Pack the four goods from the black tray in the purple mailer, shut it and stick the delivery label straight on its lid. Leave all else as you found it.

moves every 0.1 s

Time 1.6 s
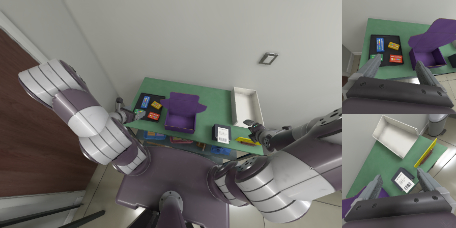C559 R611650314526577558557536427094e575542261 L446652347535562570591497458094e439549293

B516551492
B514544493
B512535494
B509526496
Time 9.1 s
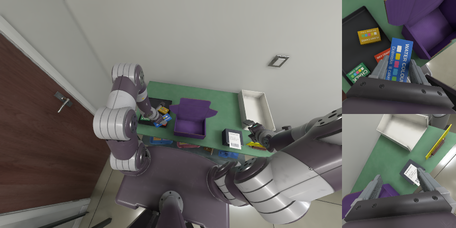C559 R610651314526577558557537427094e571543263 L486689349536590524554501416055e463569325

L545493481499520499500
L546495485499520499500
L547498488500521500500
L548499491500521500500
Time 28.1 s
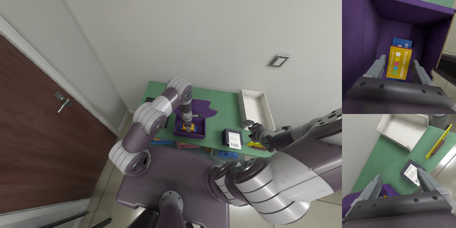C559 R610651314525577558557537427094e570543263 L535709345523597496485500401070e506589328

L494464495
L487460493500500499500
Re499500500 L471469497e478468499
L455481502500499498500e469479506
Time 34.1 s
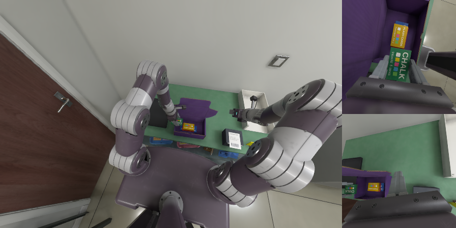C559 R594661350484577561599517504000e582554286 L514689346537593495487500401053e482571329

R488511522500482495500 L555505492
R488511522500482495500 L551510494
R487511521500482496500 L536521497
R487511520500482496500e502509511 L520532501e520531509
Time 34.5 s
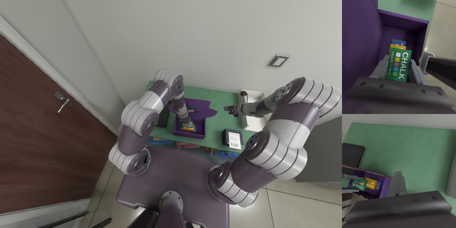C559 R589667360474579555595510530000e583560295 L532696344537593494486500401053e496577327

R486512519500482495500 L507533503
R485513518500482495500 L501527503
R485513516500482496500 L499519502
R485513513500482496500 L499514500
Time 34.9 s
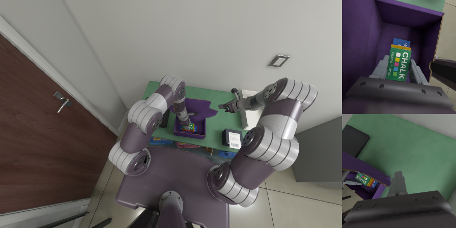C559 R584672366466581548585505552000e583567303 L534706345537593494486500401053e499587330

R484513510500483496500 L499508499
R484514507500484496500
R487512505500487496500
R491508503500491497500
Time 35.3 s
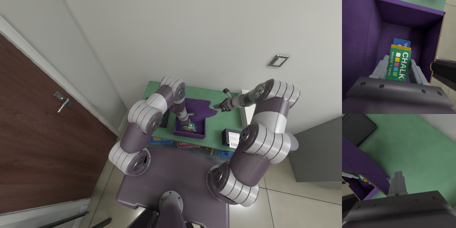C559 R578678370461584538570501571000e582574309 L534707346538592495486500401053e499588331

R495503502
R498501500500499500500
hold
hold
hold
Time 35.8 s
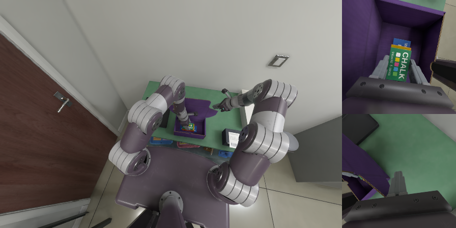C559 R577679370460584537569500573000e582575310 L534706346538592495486500401053e499588331

hold
R499498500
R499497500
hold
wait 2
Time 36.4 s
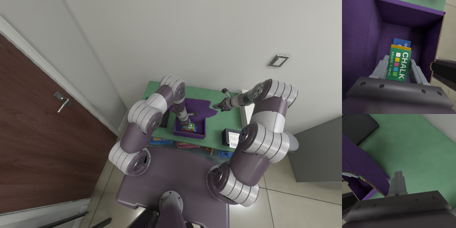C559 R577678370460584537569500573000e581574310 L534706346538592495486500401053e499588331

R496501489
R494503478
R494502471500500499500
R495501470
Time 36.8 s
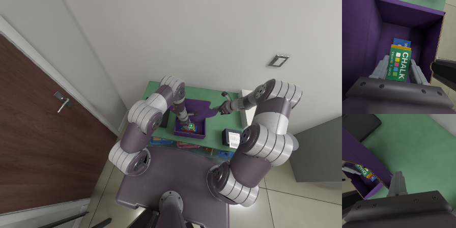C559 R576679365460584537569500573000e581572307 L534706346538592495486500401053e499588331

R494501469
R491501470
R486501472
R481500475
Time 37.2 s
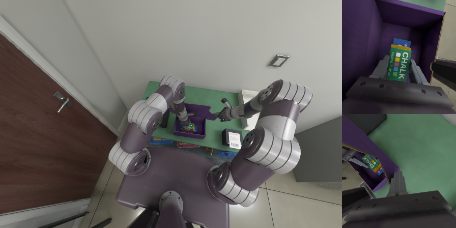C559 R572680351461584538569499572000e580568302 L534706346538592495486500401053e499588331

R476499482
R471498488
R468497497
R468496503
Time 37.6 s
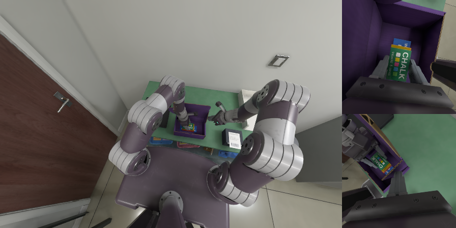C559 R562680346462584538569499572000e574566300 L534706346538592495486500401053e499588331

R472496509500499501500
R480497511
R495498504
R510498495
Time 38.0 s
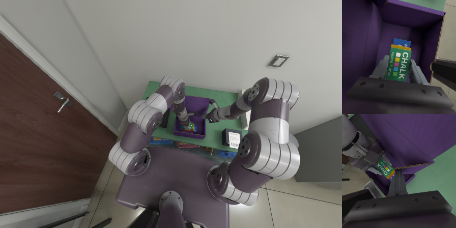C559 R555679349461584537569500573000e569565302 L534706346538592494486500401053e500588331

R523497489
R530497490
R533497497
R531497504
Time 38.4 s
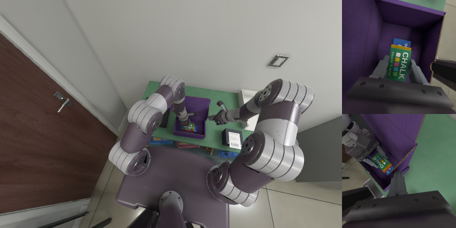C559 R566678346460584537568500573000e577565299 L534706346538592495486500401053e499588331

R525497507
R517498505
R509498503
hold
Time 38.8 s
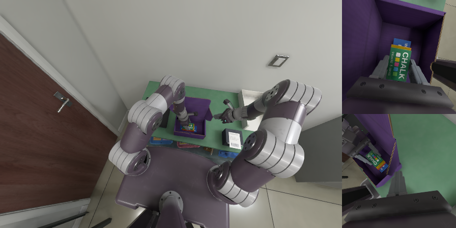C559 R574677348460584537568500573000e581566299 L534706346538592495486500401053e499588331

hold
hold
R501500495500504501500 L499501499500500500515
R503501491499508503500 L500496499
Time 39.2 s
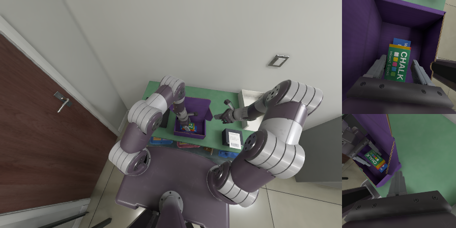C559 R575677347461584539571501570000e582565299 L534707346538592494486500401068e499588331

R504503487499512505500 L500485498
R504504484499515506500 L497475496500499500460
R499506483499517507500 L487468496501496499460
R493507486498518507500 L475467499501493498460
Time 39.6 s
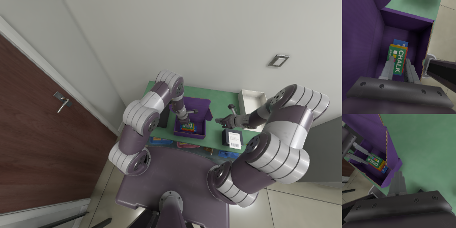C559 R576679341462581546584510553000e583566295 L531696345539592497490501401026e496580328

R487508489498518507500 L461475506500489498471
R483509491498517507500 L452485514500486498500
R481510492498518507500 L447490518501484497500
R480509493499518507500 L447491518501484497500
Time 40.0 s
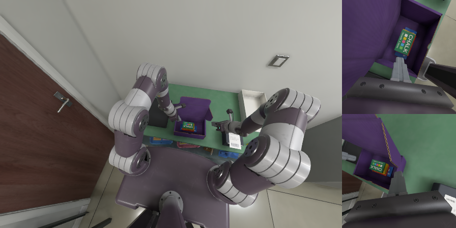C559 R569684338467579552594520529000e581569294 L512689351543590506510502401000e482572328

R479509494499517507500 L448490520501483497500
R479510496499517507500 L450489523501483497500
R479510499498518507500 L456488528501482497500
R479510500498518507500 L464486534501481497500
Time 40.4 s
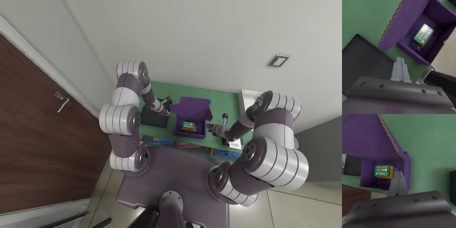C559 R561688337474577558595530503000e575573296 L492684361544588518535502406000e466569329

R479509502499517507500 L484485541501481497500
R479509503499517507500e481511528 L503484546501481497500e499498502
R480509505499518507500 L522487541501482497500
R480511506499518507500 L534492531502483497500
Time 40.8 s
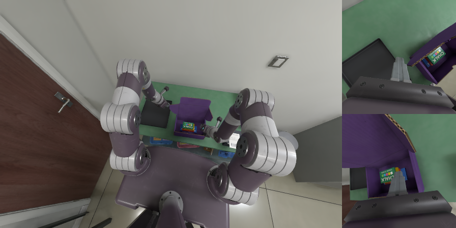C559 R552693339482576562590539479000e566579304 L495680378542585530558500418000e466569330

R479510507499518507500 L533497518502487497500
R479508507499518507500 L524497510501491498500
R478508507499518508500 L513498504501495499500
R478509508498517508500
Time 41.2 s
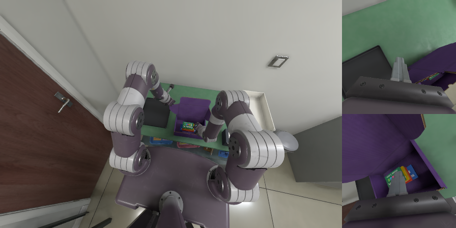C559 R543697342490576564576548456000e551583308 L504679383540584536567500426000e473571329

R479509508498517507500
R482509508499516506500
R485508505499512505500
R489507503499508503500
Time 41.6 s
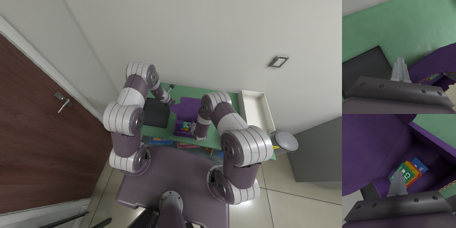C559 R537701345497577564562552441000e539587309 L504679383541584537567500426000e473571329

R495508501500505502500
R499510500
R500511499
R500510499
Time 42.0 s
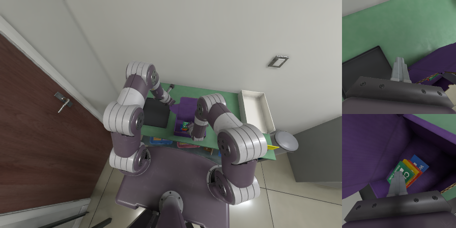C559 R536706346498576564559553439000e536591310 L504679383541584537567500426000e473571329

R500505499
hold
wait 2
R501505498
R501506498 L500499498
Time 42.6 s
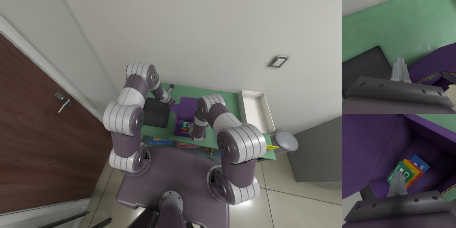C559 R536706346498576565559554439000e536592311 L504680383541584537567500426000e473571330

L499499490
L497499482
L495498476
L493499474
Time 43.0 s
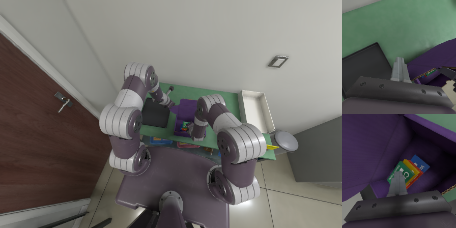C559 R536706346498576565559554440000e536592311 L503679377541584537567500426000e472570326

L494500473
L497500473
L502500472
L506501472
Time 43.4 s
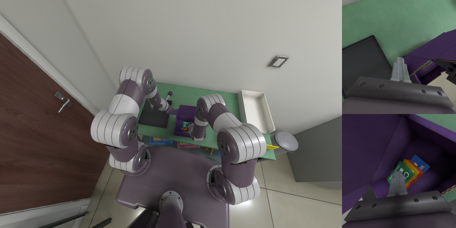C559 R536706346498576565559554440000e537592311 L501679367541584537567500426000e472568319

L511501474
L515500477
L520498482
L525497487
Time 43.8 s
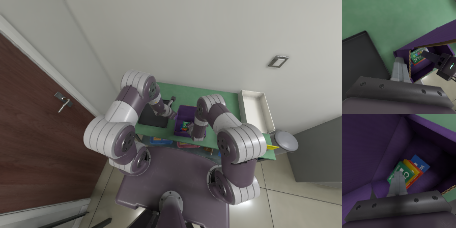C559 R536706346498576565559554440000e537592311 L507680357540584537567501426000e475568312

L528495493
L529496499
L526497503
L519498505
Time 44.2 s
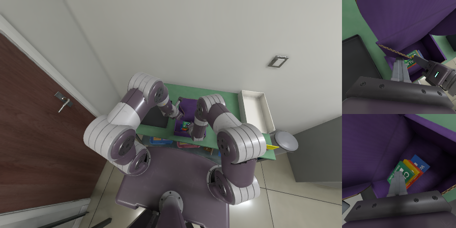C559 R536706346498576565559554440000e536592311 L518679356540584537567500426000e481568310

L503498502
L487498498
L475497497
L469498499
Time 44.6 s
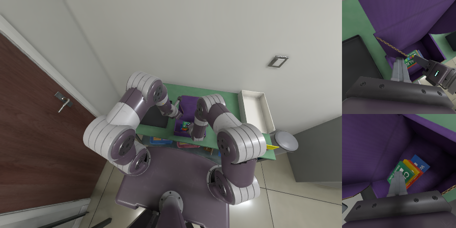C559 R536706346498576565559554440000e536592311 L514678356541584537567500425000e479567310

L468497507
L471497513
L477498514
L484497511500500500500
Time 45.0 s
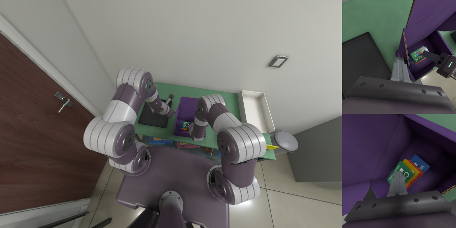C559 R536706346498576565559554440000e537592311 L502677359541584536567500425000e472565314

L489489508500501499500
L492479506501503498500
L492467507502505496500
L493459507502506495500
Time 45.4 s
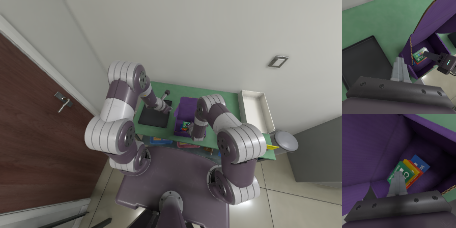C559 R536706346498576565559554440000e536592311 L498669362545582536563499423000e467559314

L505456503501509495500
L520457498501512497500
L532462492501513499500
L539468489500514500500
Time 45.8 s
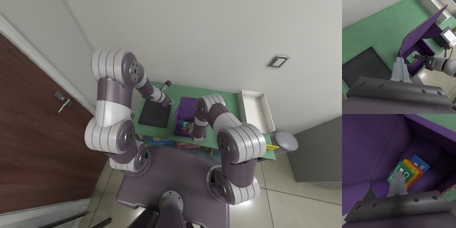C559 R536706346498576565559554440000e537592311 L504651362554579530551498414000e466548308

L544472487499514500500
L545475489499514501500
L546478495500514502500
L546481503500513504500
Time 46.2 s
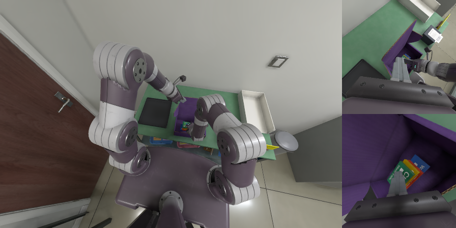C559 R536706346498576565559554440000e536592311 L521641358557580519533499406000e473544305

L538490516499510506500
L528498526499508507500
L519502526499505506500
L512503520500503504500
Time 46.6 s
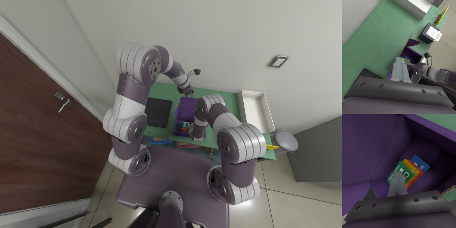C559 R535706346498576565559554440000e536592311 L533639365551585511522499402000e480547312

L506501511
L503500503
hold
hold
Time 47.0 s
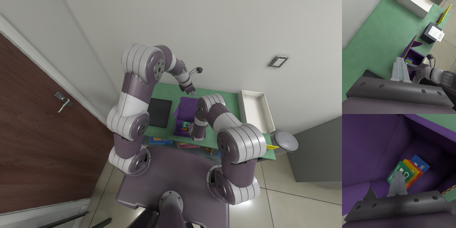C559 R536706346498576565559554440000e536592311 L535639369549587510521500402000e482549314

L500505499
L500510498
L499512497
L499511496
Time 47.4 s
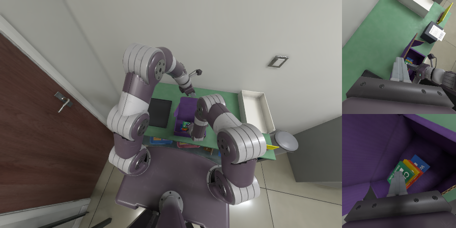C559 R536706346498576565559554440000e536592311 L535643368549586510520500402000e482550315

L499508494
L499507490
L499508488
L499509488
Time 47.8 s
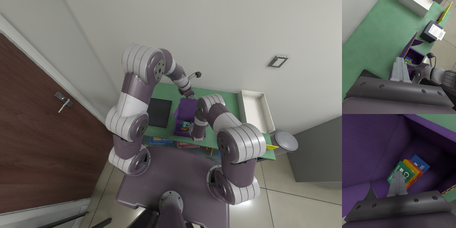C559 R536706347498576566559554440000e536592312 L535644366550586511521501402000e482549314

L499510488499501501500
L499511488
L498513487
L498516484
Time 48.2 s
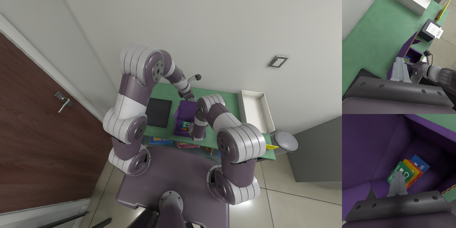C558 R536706347498575566559554440000e536593312 L534644361550586511520501402000e481548312

L498521482
L497527480
L498534482
L499530488
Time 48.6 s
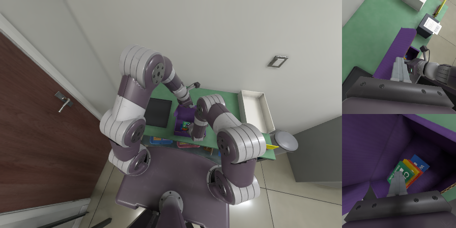C558 R536706347498575566559554440000e536592312 L533651353550586510520500402000e482549310

L501526492
L504525496
L506525502
L507525507
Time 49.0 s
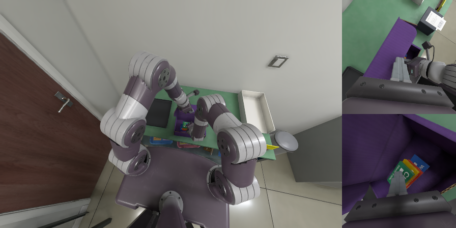C559 R536706346498576565559554440000e537592311 L534662351549587510520500402000e486555314

L506522509
L503517508
L498501502
L494486497
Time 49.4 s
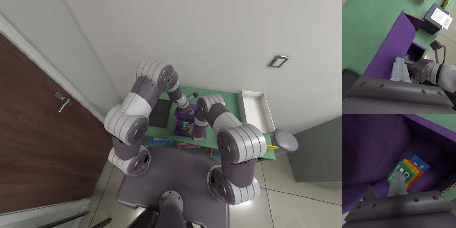C559 R535706346498576565559554440000e536592311 L534668353549587510520500402000e487560317

L494486496
hold
hold
hold
